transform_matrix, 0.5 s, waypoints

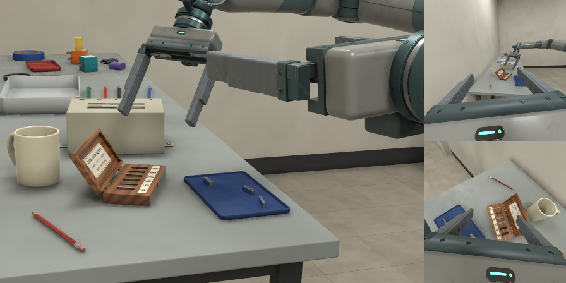R 556 -518 140, 45 44 -77, 70 -71 0, 127. L 580 80 332, 20 -98 -7, -98 -20 5, 128. Camera 835 662 429, -30 -92 -27, -95 30 3
right matrix: 0.548 0.703 0.453 0.556 0.545 -0.711 0.444 -0.518 0.635 0.004 -0.773 0.140; gripper: 0.127
left matrix: 0.066 -0.979 0.195 0.580 -0.060 -0.199 -0.978 0.080 0.996 0.053 -0.072 0.332; gripper: 0.128

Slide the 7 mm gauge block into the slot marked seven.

right matrix: 0.573 0.669 0.473 0.537 0.518 -0.743 0.424 -0.511 0.635 0.002 -0.773 0.162
left matrix: 0.065 -0.979 0.196 0.580 -0.059 -0.199 -0.978 0.081 0.996 0.052 -0.071 0.331
